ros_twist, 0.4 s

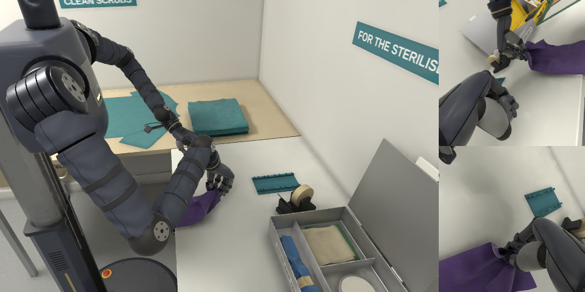R 428 -63 918, -22 -10 -97, 88 40 -25, 0, tips 15 37 125, 21 49 125, 4 48 126, -13 47 122, -28 49 109. L 387 121 926, 19 -29 -94, -51 79 -34, 0, tips 21 -45 80, 17 -48 124, 6 -44 74, -10 -40 67, -22 -39 60. Base. Camera 236 -794 1611, 23 80 -56, 96 -28 -1

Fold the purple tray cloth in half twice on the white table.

right_twist: {linear: {x: 0.003, y: 0.000, z: -0.001}, angular: {x: -0.01, y: 0.02, z: 0.01}}
right_gripper: {position: 0.000}
right_thumb: {thumb_x: 0.000, thumb_y: 0.000, thumb_z: 0.000}
right_index: {index_x: 0.000, index_y: 0.000, index_z: 0.000}
right_middle: {middle_x: 0.000, middle_y: 0.000, middle_z: 0.000}
right_ring: {ring_x: 0.000, ring_y: 0.000, ring_z: 0.000}
right_little: {little_x: 0.000, little_y: 0.000, little_z: 0.000}
left_twist: {linear: {x: 0.000, y: 0.000, z: 0.000}, angular: {x: 0.00, y: 0.00, z: 0.00}}
left_gripper: {position: 0.000}
left_thumb: {thumb_x: 0.000, thumb_y: 0.000, thumb_z: 0.000}
left_index: {index_x: 0.000, index_y: 0.000, index_z: 0.000}
left_middle: {middle_x: 0.000, middle_y: 0.000, middle_z: 0.000}
left_ring: {ring_x: 0.000, ring_y: 0.000, ring_z: 0.000}
left_little: {little_x: 0.000, little_y: 0.000, little_z: 0.000}
cmd_vel: {linear: {x: 0.000, y: 0.000}, angular: {z: 0.000}}
